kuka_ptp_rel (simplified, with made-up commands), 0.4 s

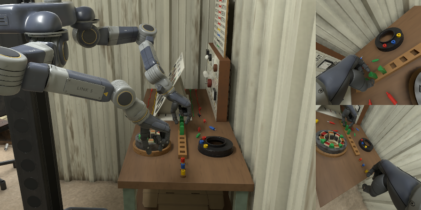R joints 84 90 -112 112 88 -33 -10, 416 -277 119, 0 0 -100, 82 58 0, 13, tips 15 27 124, 15 67 126, 6 43 74, -10 40 66, -21 39 60. L joints 31 84 -118 100 36 -60 94, 505 100 60, 0 0 -100, -100 -1 0, 13, tips 15 -27 124, 15 -67 125, 6 -43 74, -10 -40 66, -22 -39 60. Torso joints 560. Base. Camera 489 -1177 583, -6 94 -33, 100 6 -1

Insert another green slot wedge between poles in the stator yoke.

R: GRIP(12.6)
L: PTP_REL {A1 -0.07, A2 -0.09, A3 -0.03, A4 -0.15, A5 -0.05, A6 0.06, A7 -0.01}
L: GRIP(7.2)
L: SET_thumb({thumb_x -0.3, thumb_y -4.9, thumb_z 0.0})
L: SET_index({index_x 0.1, index_y 4.2, index_z 0.0})
